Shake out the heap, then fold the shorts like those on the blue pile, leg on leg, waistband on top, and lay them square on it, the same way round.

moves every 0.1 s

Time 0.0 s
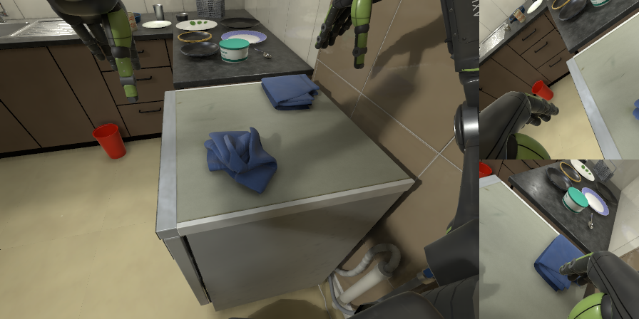C545 R547539361500600500467500594096t515488623i521606624m504606625r487607622l472604602e595550313 L455538330500600500533500406096t515512623i521394624m504394625r487393622l472396602e404529276 E481545

R499499499 L499499499
E508502
E529508
E560516
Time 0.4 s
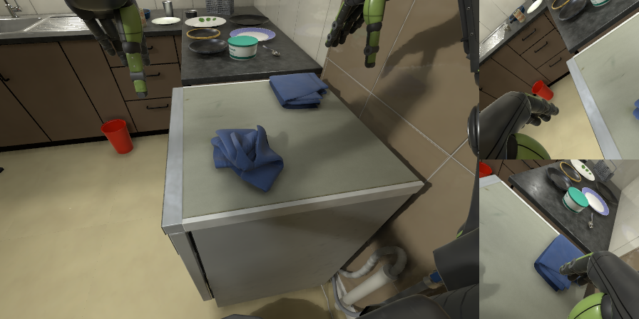C546 R555538358500600500473500596096t515488623i521606624m504606625r487607622l472604602e600549307 L461538333500600500527500404096t515512623i521394624m504394625r487393622l472396602e407529282 E484546

R499498498 E593524
L499499498 E622531
E641536
E651539
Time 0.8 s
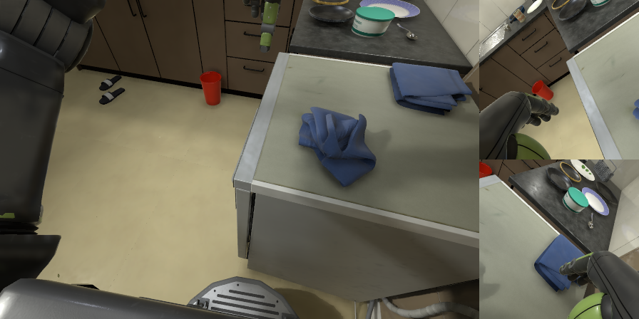C553 R612535314500600500523500597096t515488623i521606624m504606625r487607622l472604602e626546248 L518535338500600500476500403096t515512623i521394624m504394625r487393622l472396602e446526320 E514553

L499499499 E648538
E634535
E610528
E577520
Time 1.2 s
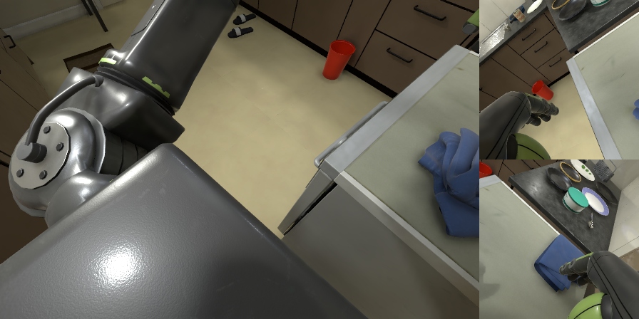C561 R640532242500600500571500570096t515488623i521606624m504606625r487607622l472604602e617543179 L573532313500600500429500430096t515512623i521394624m504394625r487393622l472396602e503523336 E546561

hold
hold
hold
hold
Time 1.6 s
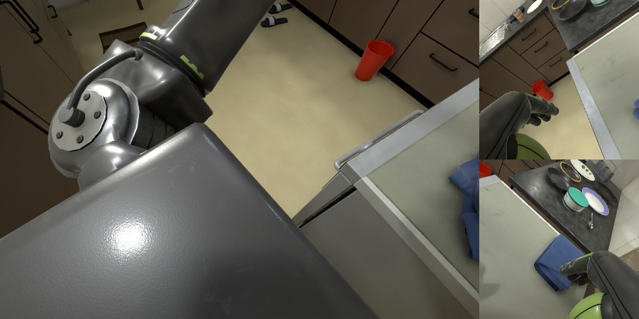C563 R641532228500600500578500562096t515488623i521606624m504606625r487607622l472604602e611543167 L581531305500600500422500438096t515512623i521394624m504394625r487393622l472396602e513522335 E551563

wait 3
E505495
E523474
E550441
E577409
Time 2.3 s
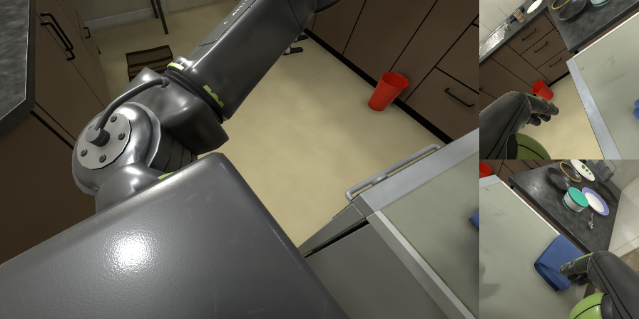C555 R639535209500600500585500553096t515488623i521606624m504606625r487607622l472604602e602546152 L589534292500600500415500447096t515512623i521394624m504394625r487393622l472396602e526525330 E558555

E594389
E595388
E579407
E550441
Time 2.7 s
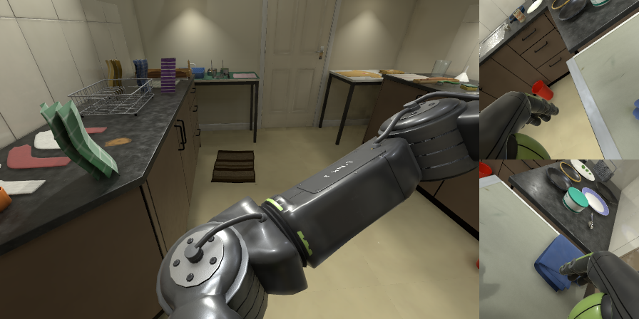C529 R622545155500600500598500517096t515488623i521606624m504606625r487607622l472604602e567556116 L606545250500600500401500483096t515512623i521394624m504394625r487393622l472396602e561536309 E580529

hold
hold
hold
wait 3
E499501
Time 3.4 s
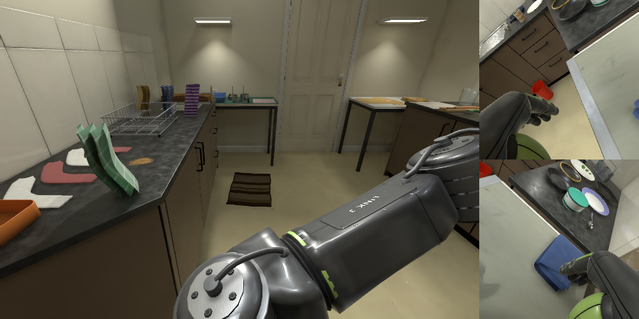C526 R618547148500600500599500512096t515488623i521606624m504606625r487607622l472604602e561558112 L608546244500600500401500488096t515512623i521394624m504394625r487393622l472396602e566537306 E583526

E487506
E464516
E433529
E403542
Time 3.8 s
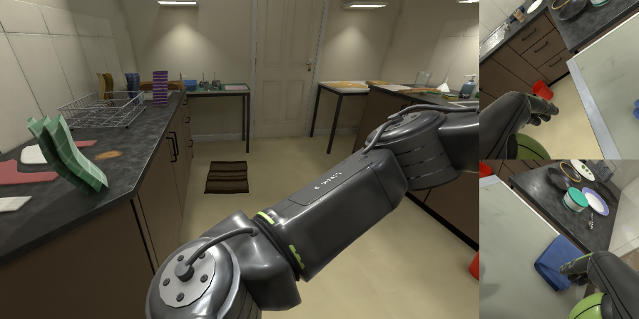C530 R629545170500600500596500529096t515488623i521606624m504606625r487607622l472604602e579556125 L603544263500600500404500471096t515512623i521394624m504394625r487393622l472396602e551535316 E573530

E376554
E355563
E342569
E337571
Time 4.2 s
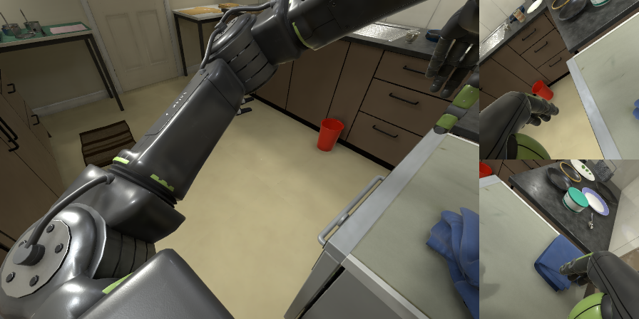C546 R637538258500600500561500579096t515488623i521606624m504606625r487607622l472604602e622549192 L561538319500600500439500421096t515512623i521394624m504394625r487393622l472396602e489529332 E538546

E340570
E352565
E371556
E398545
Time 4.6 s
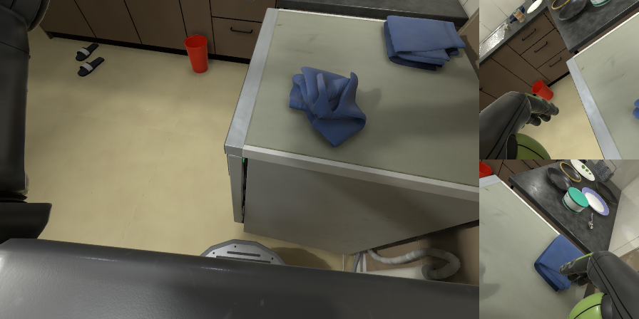C561 R593533337500600500504500600096t515488623i521606624m504606625r487607622l472604602e619543275 L496532342500600500496500400096t515512623i521394624m504394625r487393622l472396602e429523310 E502561

E430531
hold
hold
hold
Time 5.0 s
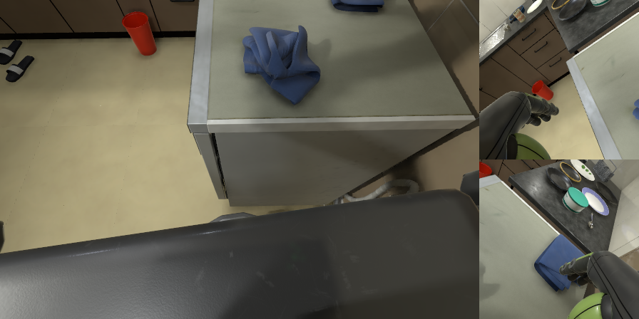C566 R572531354500600500485500599096t515488623i521606624m504606625r487607622l472604602e609542297 L476530341500600500514500401096t515512623i521394624m504394625r487393622l472396602e415521298 E492566

hold
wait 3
R500498499 L499498499
R500493499e500495500 L499494499e500495500
R499486498e500488500 L499487498e500488500
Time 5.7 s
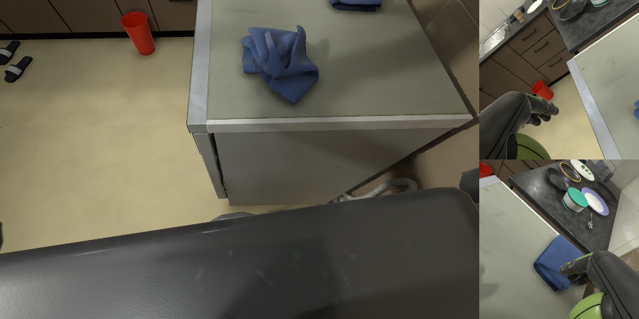C566 R572531354500600500485500599096t515488623i521606624m504606625r487607622l472604602e609542298 L475530341500600500515500401096t515512623i521394624m504394625r487393622l472396602e415522297 E492566

R498479498e500481500 L499480498e501481500
R499475499e499478501 L499474498e502478500
R499475499e499478501 L499474499e502477500
R499476499e499478501 L499476499e501478500
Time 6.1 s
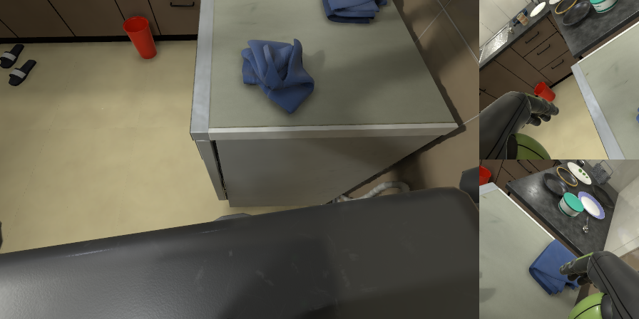C566 R571529354500600500485500599096t515488623i521606624m504606625r487607622l472604602e608542298 L475529341500600500515500401096t515512623i521394624m504394625r487393622l472396602e416521297 E492566

R499477498e500479500 L499478499e501479500
R499479498e500481500 L499480498e500480500
R499480498e501481500 L500481498e500481501
R499477499e500478500 L499477499e501478501
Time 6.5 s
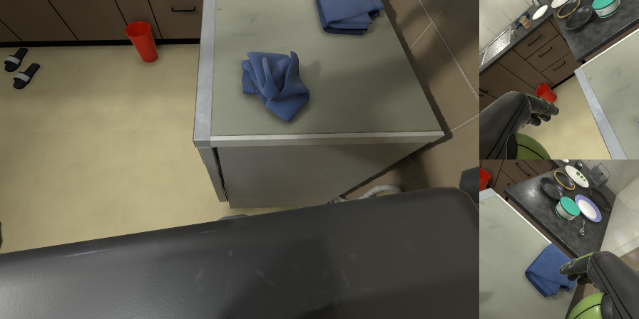C566 R571529354500600500485500599096t515488623i521606624m504606625r487607622l472604602e608542298 L475529341500600500515500401096t515512623i521394624m504394625r487393622l472396602e416522297 E492566

R499476499e500477500 L499476499e501477500
R499478499e500479500 L499478498e500479500
R499478498e500480500 L499478498e500480500
R499479498e501480500 L499479499e500481501
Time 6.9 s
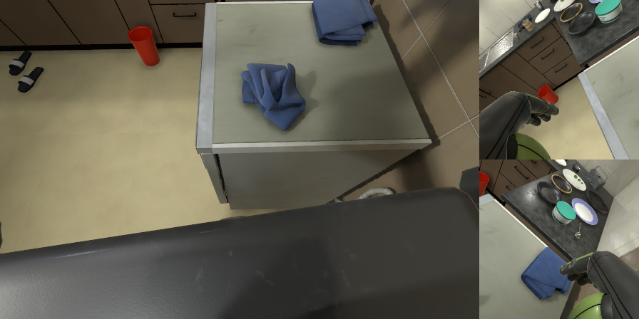C566 R571529354500600500485500599096t515488623i521606624m504606625r487607622l472604602e608542298 L475529341500600500515500401096t515512623i521394624m504394625r487393622l472396602e416521297 E492566

R499484498e503483498 L499485499e499483501
R499492499 L499493498
hold
hold
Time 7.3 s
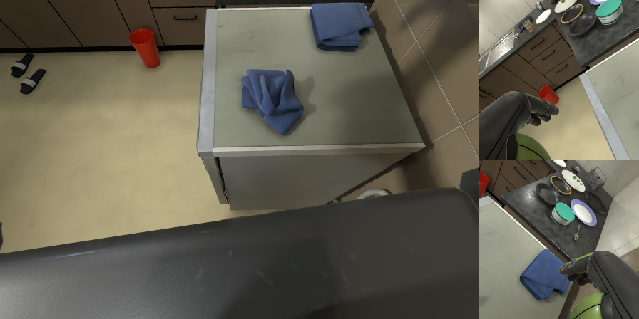C566 R571531354500600500485500599096t515488623i521606624m504606625r487607622l472604602e609542297 L475531341500600500515500401096t515512623i521394624m504394625r487393622l472396602e415521297 E492566

hold
hold
hold
B501506502
B502517506
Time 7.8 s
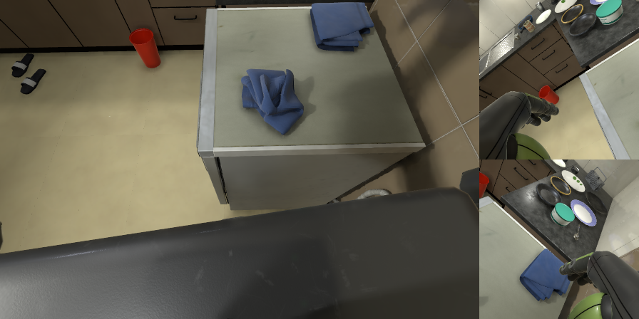C566 R571531354499600500485500599096t515488623i521606624m504606625r487607622l472604602e608542297 L475530341500600500515500401096t515512623i521394624m504394625r487393622l472396602e414521297 E492566

B504531511
B506544515
B507554518
B508559520
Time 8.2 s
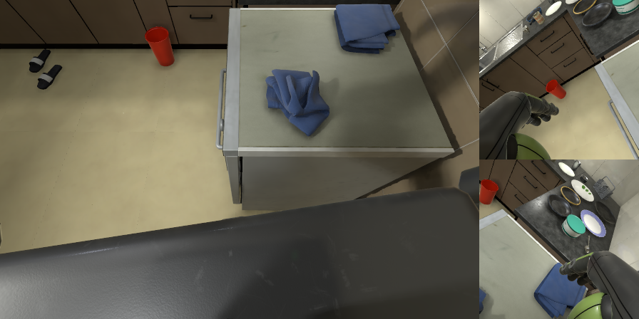C566 R570531354500600500485500599096t515488623i521606624m504606625r487607622l472604602e607541298 L473530341500600500515500401096t515512623i521394624m504394625r487393622l472396602e412521296 E492566

B508560521
B508558520
B507553518
B506544515
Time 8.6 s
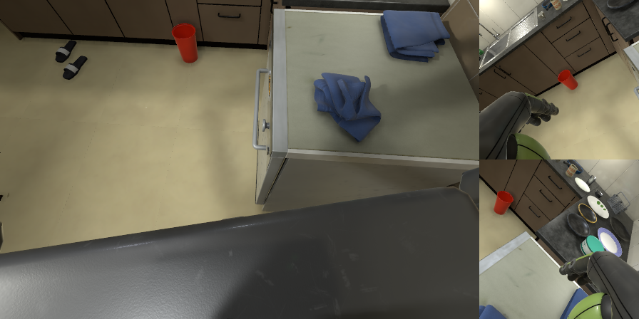C566 R572531354500600500485500599096t515488623i521606624m504606625r487607622l472604602e610542297 L476530340500600500515500401096t515512623i521394624m504394625r487393622l472396602e416521297 E492566

B504532511
B502519506
B502507502
B508505500
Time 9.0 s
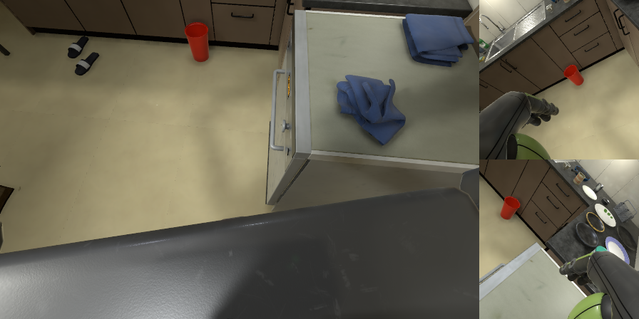C566 R572530354500600500485500599096t515488623i521606624m504606625r487607622l472604602e611542297 L476530340501600500515500401096t515512623i521394624m504394625r487393622l472396602e418521297 E492566

B518511499
B528519498
B536526498
B543532498
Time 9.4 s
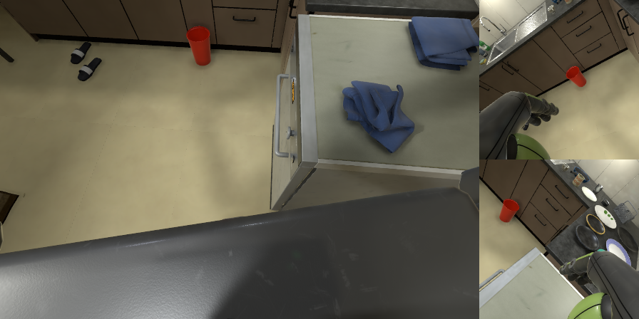C566 R570531354499600501485499599096t515488623i521606624m504606625r487607622l472604602e606541299 L474530341499600501515501401096t515512623i521394624m504394625r487393622l472396602e412521298 E491566

B549535498
B553537498
B554538497
B553537497
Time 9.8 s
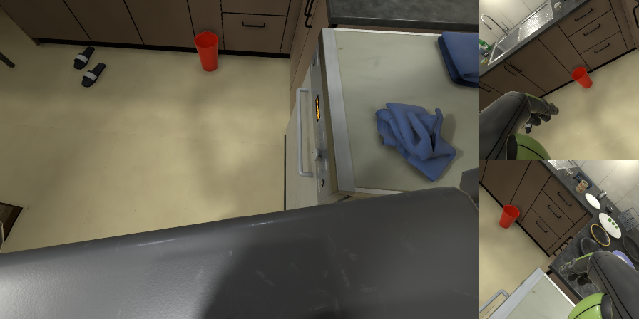C566 R571531354500600500485500599096t515488623i521606624m504606625r487607622l472604602e609542297 L475530341500600500515500401096t515512623i521394624m504394625r487393622l472396602e415521297 E492566

B551536498
B548534498
B542530498
B535524498
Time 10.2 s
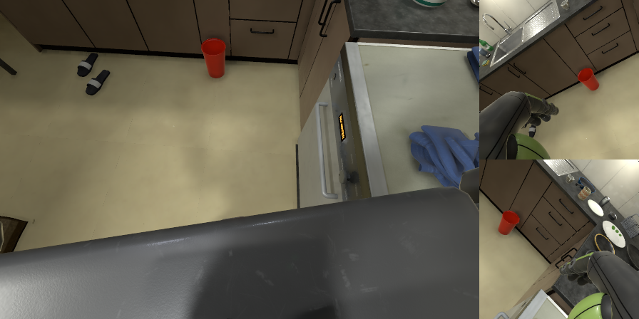C566 R572531354500600500485500599096t515488623i521606624m504606625r487607622l472604602e608542298 L475530340500600500515500401096t515512623i521394624m504394625r487393622l472396602e414521298 E492566

B526518499
B516512499
B507505499
B502501497
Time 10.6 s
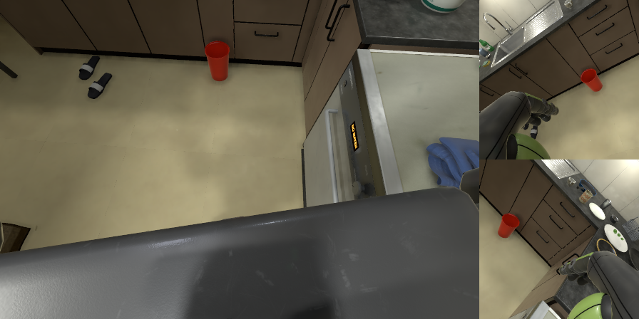C566 R572531353500600500485500599096t515488623i521606624m504606625r487607622l472604602e610541296 L476530340500600500515500401096t515512623i521394624m504394625r487393622l472396602e416521296 E492566

B501502492
B503504485
B506506479
B508508473
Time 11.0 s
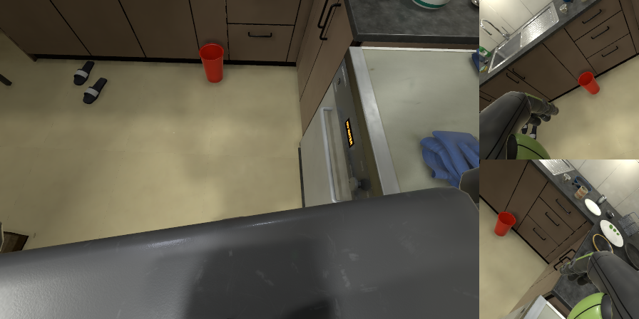C566 R571531354499600501485499599096t515488623i521606624m504606625r487607622l472604602e608542298 L475530341500600501515501401096t515512623i521394624m504394625r487393622l472396602e415521299 E492566

B510510467
B512511461
B513512456
B514514451
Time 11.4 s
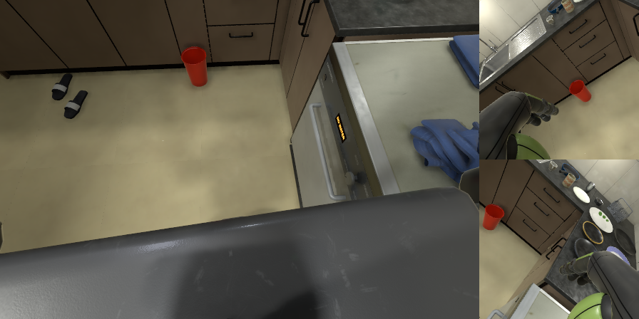C566 R571531354500600500485500599096t515488623i521606624m504606625r487607622l472604602e609542297 L475530341500600500515500401096t515512623i521394624m504394625r487393622l472396602e415521297 E492566

B515515445
L498499499 B517516441
B519517436
B520519433
